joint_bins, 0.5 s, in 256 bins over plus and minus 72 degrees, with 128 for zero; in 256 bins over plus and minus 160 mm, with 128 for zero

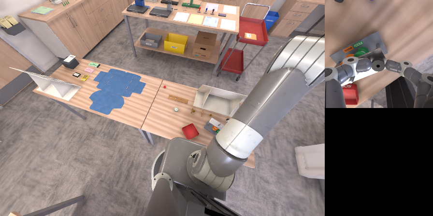R joints 11 38 -28 129 38 27 57, 380 -241 916, -1 0 -100, -76 -65 1, 24, tips 0 -25 158, 30 122 159, 0 22 160, -30 119 162. Torso joints 872. Base. Camera 1 176 1722, 45 15 -88, 31 -95 0

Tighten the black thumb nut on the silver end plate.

106 138 104 128 153 144 201 6 128 135 124 128 122 133 128 115 121 128 120 135 128 128 128 128
